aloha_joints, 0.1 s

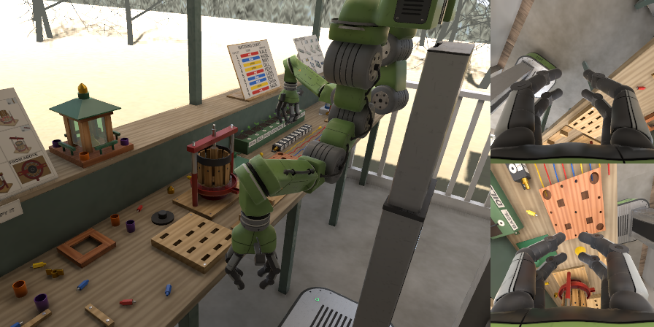R joints 18 -13 79 43 127 140 -57, 493 -327 250, 0 1 -100, -97 25 0, 19, tips 19 -17 147, 18 17 146, -18 17 146, -18 -17 146. L joints 85 -22 70 62 124 143 -103, 112 580 213, 0 -1 -100, 78 62 0, 32, tips 18 24 146, 18 -24 146, -18 -24 146, -18 24 146. Torso joints 810. Base. Camera -174 1090 785, 47 -76 -44, -84 -55 5
[1.490, -0.386, 1.221, 1.084, 2.166, 2.489, -1.795, 0.25, 0.018, 0.024, 0.146, 0.018, -0.024, 0.146, -0.018, -0.024, 0.146, -0.018, 0.024, 0.146, 0.312, -0.223, 1.371, 0.756, 2.210, 2.444, -1.000, 0.15, 0.019, -0.017, 0.147, 0.018, 0.017, 0.146, -0.018, 0.017, 0.146, -0.018, -0.017, 0.146, 0.810, 0.000, 0.000, 0.000]

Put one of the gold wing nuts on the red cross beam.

[1.488, -0.386, 1.221, 1.084, 2.166, 2.489, -1.794, 0.25, 0.018, 0.024, 0.146, 0.018, -0.024, 0.147, -0.018, -0.023, 0.146, -0.018, 0.023, 0.146, 0.434, -0.249, 1.344, 0.778, 2.238, 2.392, -1.054, 0.15, 0.019, -0.018, 0.146, 0.018, 0.018, 0.146, -0.018, 0.018, 0.146, -0.018, -0.017, 0.146, 0.810, 0.000, 0.000, 0.000]
